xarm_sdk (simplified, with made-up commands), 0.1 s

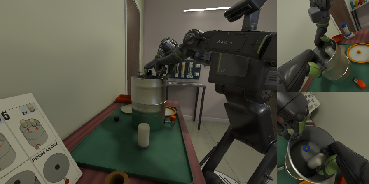R 488 -169 256, 0 0 -100, 100 1 0, 30, tips 15 16 125, 16 77 126, 7 44 74, -10 40 66, -21 39 59. L 478 -41 281, 10 -24 -97, -37 89 -26, 0, tips 16 -42 123, 16 -54 125, 6 -45 62, -10 -43 56, -22 -42 51. Base. Camera 766 503 359, -28 -93 -23, -96 28 1
right.set_servo_cartesian([487.9, -169.4, 255.7, 179.7, 0.3, 90.8])
right.set_gripper_position(265)
right.move_thumb(14.8, 15.5, 124.9)
right.move_index(15.6, 76.8, 125.6)
right.move_middle(6.5, 44.0, 73.7)
right.move_ring(-9.6, 40.0, 66.3)
right.move_little(-21.2, 38.6, 59.4)
left.set_servo_cartesian([478.3, -41.5, 280.5, -164.9, 0.1, -157.4])
left.set_gripper_position(0)
left.move_thumb(15.9, -42.3, 123.1)
left.move_index(16.4, -54.0, 125.0)
left.move_middle(6.4, -44.8, 62.4)
left.move_ring(-10.0, -43.3, 56.0)
left.move_little(-21.8, -41.7, 50.9)
base.move(0.0, 0.0, 0.0)

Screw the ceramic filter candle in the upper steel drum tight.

right.set_servo_cartesian([488.3, -169.1, 255.6, 179.8, 0.3, 71.8])
right.set_gripper_position(129)
right.move_thumb(14.8, 21.5, 123.9)
right.move_index(15.6, 69.8, 124.6)
right.move_middle(6.5, 43.8, 73.3)
right.move_ring(-9.6, 40.0, 64.3)
right.move_little(-21.2, 39.6, 58.4)
left.set_servo_cartesian([478.4, -41.5, 278.5, -165.0, 0.1, -157.4])
left.move_thumb(20.7, -70.7, 108.0)
left.move_index(23.7, -21.4, 105.2)
left.move_middle(6.4, -44.8, 62.2)
left.move_ring(-10.1, -43.5, 55.9)
left.move_little(-21.1, -40.8, 51.5)
base.move(0.0, -0.1, 0.0)
